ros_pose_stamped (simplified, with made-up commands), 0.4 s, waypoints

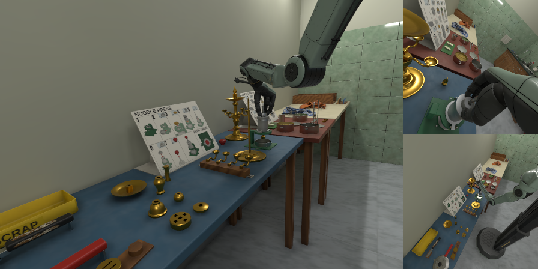R 562 -377 185, 2 0 -100, -23 -97 -1, 27, tips 20 28 149, 31 73 150, 8 74 149, -14 51 67. Base. Camera 10 646 357, 69 -69 -23, -72 -69 -8
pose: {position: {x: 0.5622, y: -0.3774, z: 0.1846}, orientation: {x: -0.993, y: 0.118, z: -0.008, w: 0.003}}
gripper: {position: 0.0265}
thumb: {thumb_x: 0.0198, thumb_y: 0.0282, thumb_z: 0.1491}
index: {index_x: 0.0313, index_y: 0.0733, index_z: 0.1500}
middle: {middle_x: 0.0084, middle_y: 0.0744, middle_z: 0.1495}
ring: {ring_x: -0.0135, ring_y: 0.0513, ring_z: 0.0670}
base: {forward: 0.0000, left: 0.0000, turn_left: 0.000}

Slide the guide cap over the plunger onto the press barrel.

pose: {position: {x: 0.5608, y: -0.3760, z: 0.1846}, orientation: {x: -0.913, y: 0.408, z: -0.003, w: 0.004}}
gripper: {position: 0.0111}
thumb: {thumb_x: 0.0219, thumb_y: 0.0452, thumb_z: 0.1452}
index: {index_x: 0.0293, index_y: 0.0652, index_z: 0.1467}
middle: {middle_x: 0.0078, middle_y: 0.0644, middle_z: 0.1454}
ring: {ring_x: -0.0135, ring_y: 0.0505, ring_z: 0.0675}
